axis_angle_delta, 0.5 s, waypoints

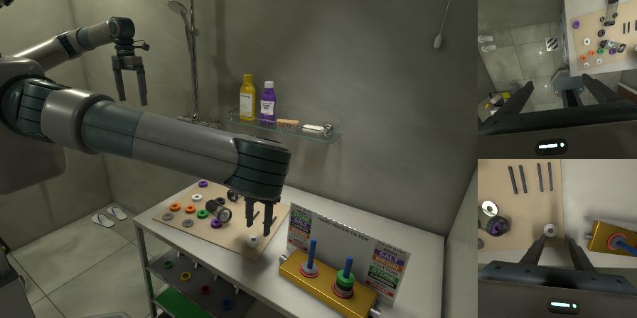R 488 -494 94, -1 0 -100, -12 -99 0, 60. L 491 103 445, 0 0 -100, 0 -100 0, 128. Base. Camera -158 -860 678, 75 52 -41, 57 -82 1

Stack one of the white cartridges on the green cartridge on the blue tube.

right position: 1.3 2.2 -4.0; rotation: 0.57 -0.82 0.01 0.3
left position: 0.0 0.0 0.0; rotation: -0.99 0.07 -0.11 0.1
base: 0.0 0.0 0.0
